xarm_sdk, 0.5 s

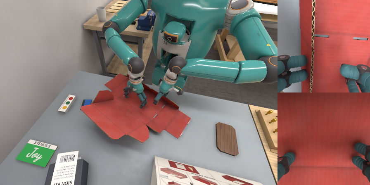R 486 -27 19, 8 1 -100, 1 100 2, 93, tips 0 -55 146, 12 57 147, -12 54 147. L 418 92 49, 10 -14 -99, 99 -6 10, 45, tips 0 32 129, 12 -31 130, -12 -30 130. Base. Camera 830 215 607, -54 -34 -78, -56 83 2
right.set_servo_cartesian([486.0, -27.4, 19.4, 179.1, 4.6, 179.1])
right.set_gripper_position(628)
right.move_thumb(0.0, -54.9, 145.5)
right.move_index(11.5, 56.7, 147.0)
right.move_middle(-11.5, 54.0, 146.6)
left.set_servo_cartesian([417.5, 91.7, 48.9, 174.0, 7.5, 86.0])
left.set_gripper_position(303)
left.move_thumb(0.0, 31.7, 129.2)
left.move_index(11.5, -30.6, 130.4)
left.move_middle(-11.5, -30.2, 129.7)
base.move(0.0, 0.0, 0.0)

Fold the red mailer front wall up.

right.set_servo_cartesian([484.6, -28.9, 3.2, 179.0, 4.4, 179.7])
right.set_gripper_position(630)
right.move_thumb(0.0, -55.0, 145.6)
right.move_index(11.5, 56.3, 147.5)
right.move_middle(-11.5, 54.5, 146.3)
left.set_servo_cartesian([420.8, 91.8, 47.9, 174.0, 7.5, 86.1])
left.set_gripper_position(278)
left.move_index(11.5, -28.6, 129.7)
left.move_middle(-11.5, -25.6, 128.9)
